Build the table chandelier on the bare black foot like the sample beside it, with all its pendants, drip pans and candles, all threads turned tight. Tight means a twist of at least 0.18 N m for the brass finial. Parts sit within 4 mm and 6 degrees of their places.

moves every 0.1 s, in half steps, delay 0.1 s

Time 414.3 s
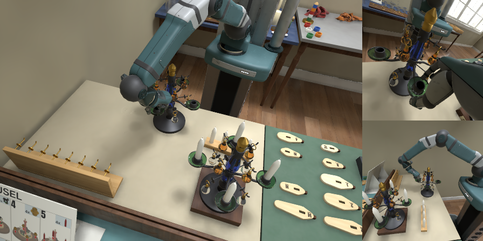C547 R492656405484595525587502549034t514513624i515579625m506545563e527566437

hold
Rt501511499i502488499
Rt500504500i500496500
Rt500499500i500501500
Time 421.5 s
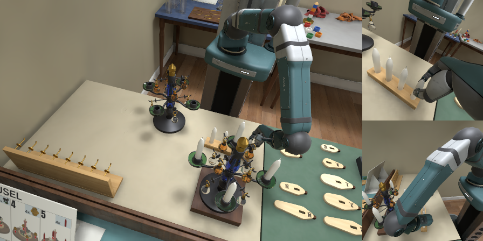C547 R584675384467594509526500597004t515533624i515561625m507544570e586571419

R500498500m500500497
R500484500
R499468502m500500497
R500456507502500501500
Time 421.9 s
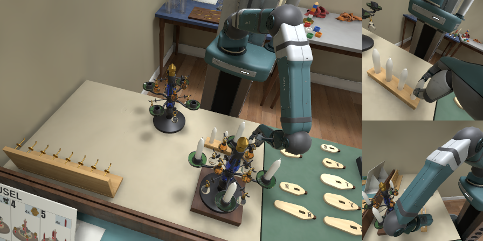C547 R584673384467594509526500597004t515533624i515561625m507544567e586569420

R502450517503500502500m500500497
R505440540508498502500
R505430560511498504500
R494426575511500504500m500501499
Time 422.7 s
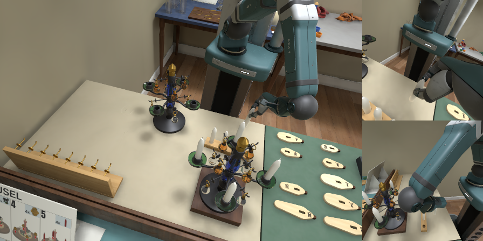C547 R580647407465592518528492596005t516533624i515561625m507545563e581545439

R427452578498520496500
R420458574495524497500
R417462572494528494500
R412466569493532496500
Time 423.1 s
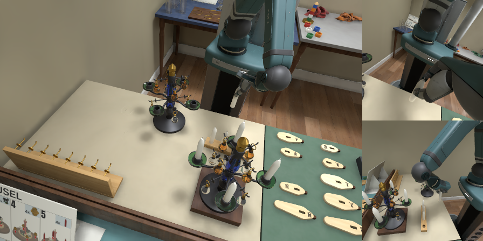C547 R565637423471593520541493591005t516533624i515561625m507545563e571534456

R412472565490536497500
R414476561489538498500
R417478556489538498500
R418482550491538499500
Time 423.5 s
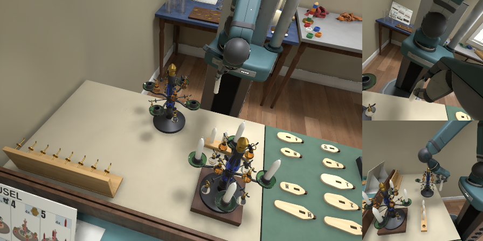C547 R547632436479596519563498578005t516533624i515561625m507545563e564528470

R420484546490538501500
R420484544489538503500
R415484543491538504500
R410486540493540505500
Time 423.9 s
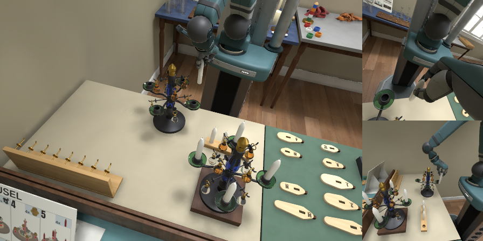C547 R529628447484597517581504558005t516533624i515561625m507545563e560527478

R403488536493538505500
R397490526494536506500
R392494516499534506500
R389502496503530502500
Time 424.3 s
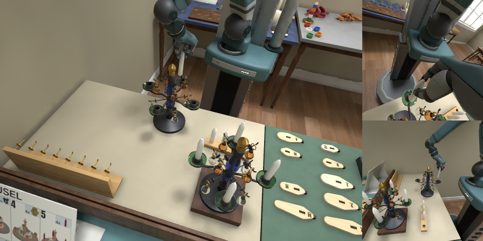C547 R506626455486598517595508531005t516533624i515561625m507545563e550529479

R389508476509524501500
R403516449514516496500
R423522430519510495500
R448524431519506495500
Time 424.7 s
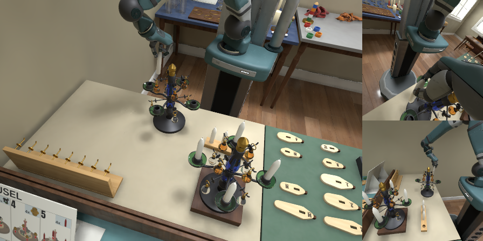C547 R487627450491596525598504520005t516533624i515561625m507545563e531540468

R467520444514504496500
R485512470
R496504491503500499500
R500500500500500500500
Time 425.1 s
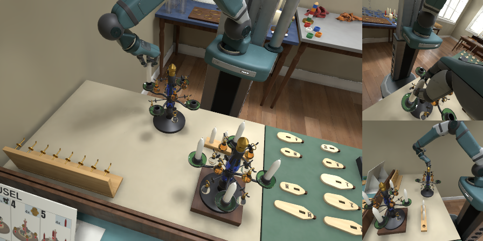C547 R481631441494594534598500518005t516533624i515561625m507545563e525548461

hold
hold
hold
R498502499
R498506499
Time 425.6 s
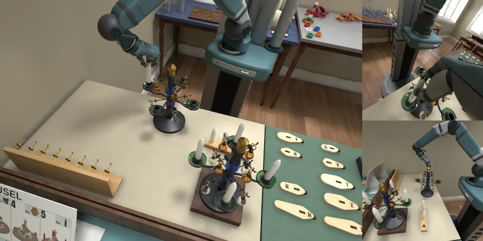C547 R481631441494594534598500518005t516533624i515561625m507545563e525548461

R498510499
R500510500502502501500
R500508500
R500506500
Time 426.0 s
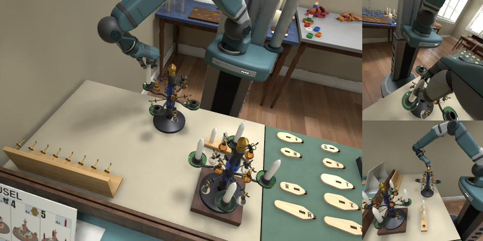C547 R481633441494594534599500517005t516533624i515561625m507545563e524549461

R500506500
R500506500
R500508500
R498512499t499509498
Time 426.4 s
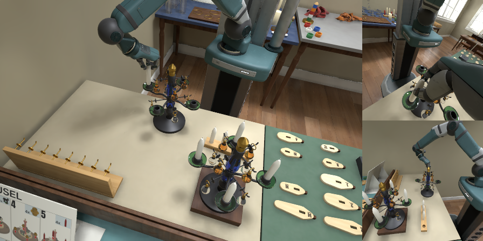C547 R481634441494594534599500517004t516533624i515561625m507545563e524549461

R500498500
R500492500
hold
hold
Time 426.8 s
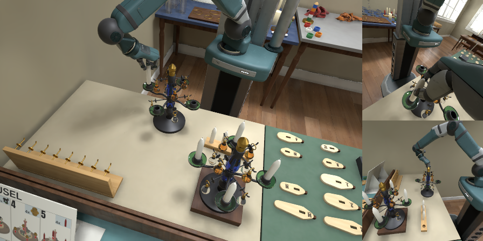C547 R481633441494594534599500517005t514533624i515561625m507545563e524549461

hold
hold
R500498500
R500496500t502510497
R500494500
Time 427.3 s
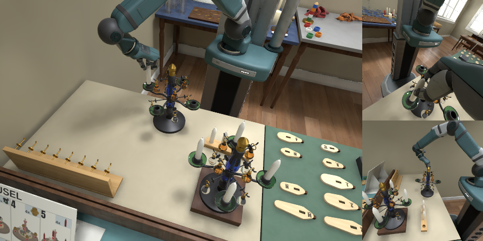C547 R481633441494594534599500517005t515533624i515561625m507545563e524549461

hold
R502498501501502503500
R502502501
R502502501501502503500
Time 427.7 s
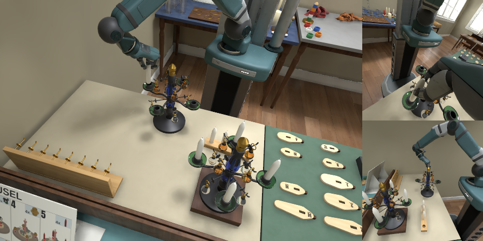C547 R481633441493594535599501516005t515533624i515561625m507545563e524548461

R502504501
R502506501
R500508500
R500508500
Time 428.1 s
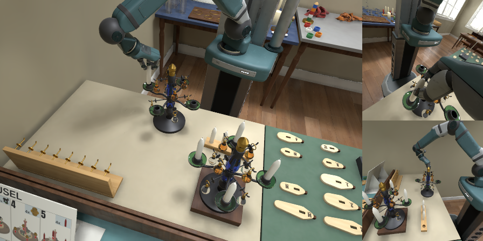C547 R482634441493593535599502515005t515533624i515561625m507545563e524548461

R500508500
R500510500
R500512500
R500498500
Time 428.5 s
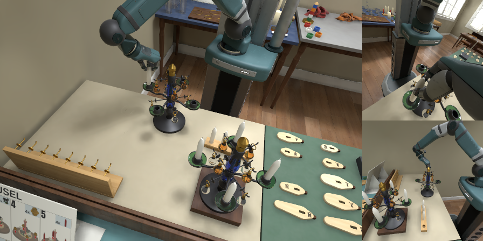C547 R482636441493593535599502515005t516533624i515561625m507545563e524549460

hold
hold
R500500500
hold
hold
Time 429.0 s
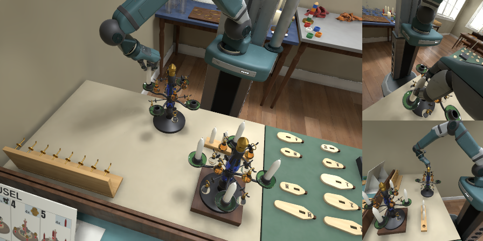C547 R482635441493593535599502515005t515533624i515561625m507545563e524549461

hold
R500496500
R500494500501500498500
hold
R498500499502498497500
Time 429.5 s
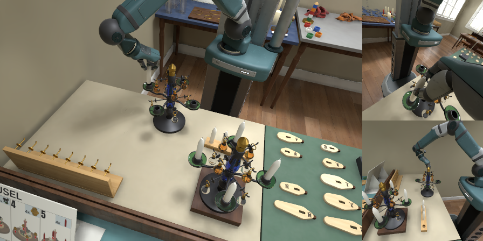C547 R482634441494593535599501515005t515533624i515561625m507545563e524549461

R498504499
R500506500
R500506500500500500500
R500506500
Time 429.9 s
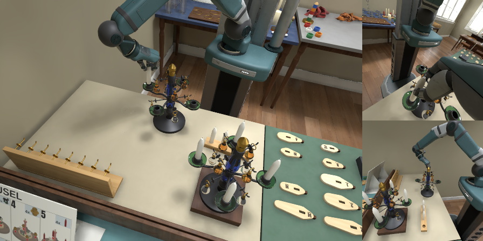C547 R482635441495593536599499516005t515533624i515561625m507545563e523550460

R500508500
R500510500
R500512500
R500512500
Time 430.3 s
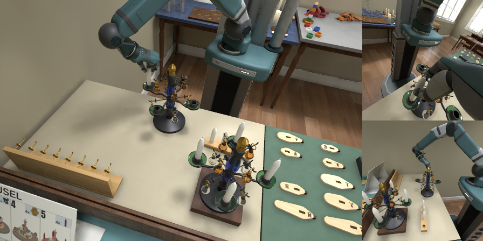C547 R482637441495593536599499516005t515533624i515561625m507545563e523550460

R500512500
R500510500
R500512500
R500510500
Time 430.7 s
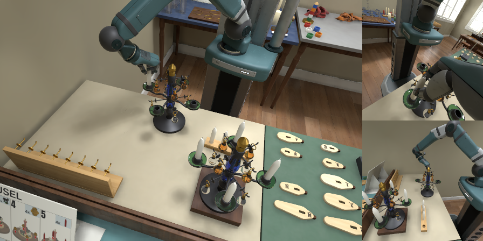C547 R482639441495593536599499516005t515533624i515561625m507545563e522551459

R500506500
hold
hold
Rt500509497i501491497
Rt500504499i501496499
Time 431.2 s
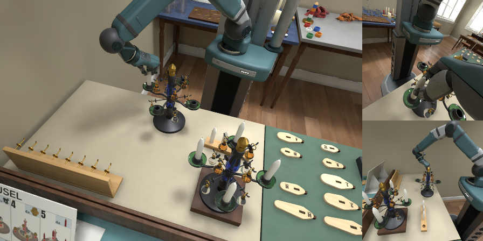C547 R482640441495593536599499516005t515533624i515561625m507545563e522552459

Rt500499500i500501500
Rt501498500i500503500
Rt501496500i500504500
Rt500492500i499507500m500500502
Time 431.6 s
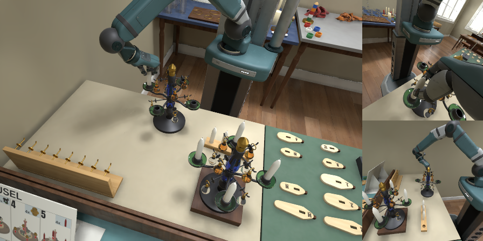C547 R482640441495593536599499516008t515531624i515563625m507545563e522551459

Rt500494500i500506500m500499507
Rm500498508
Rt500499500i500501500m500499507
Rm499500505
